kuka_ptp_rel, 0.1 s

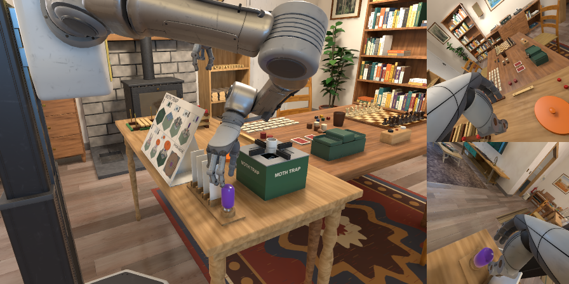R joints 64 52 -94 104 -87 91 34, 378 -244 131, 0 0 -100, -87 -50 0, 49, tips 13 18 134, 26 84 135, 6 84 135, -11 43 71. L joints 80 84 -72 122 -116 74 -103, 554 298 382, 0 0 -100, -97 -26 0, 47, tips 13 -19 134, 25 -82 135, 6 -82 135, -11 -44 71. Torso joints 845. Base. Camera 53 -857 487, 40 85 -34, 90 -43 -2

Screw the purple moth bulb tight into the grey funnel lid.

R: PTP_REL {A1 -0.81, A2 -0.68, A3 -0.33, A4 -1.37, A5 -0.76, A6 -0.63, A7 -0.65}
R: GRIP(49.4)
L: GRIP(47.2)
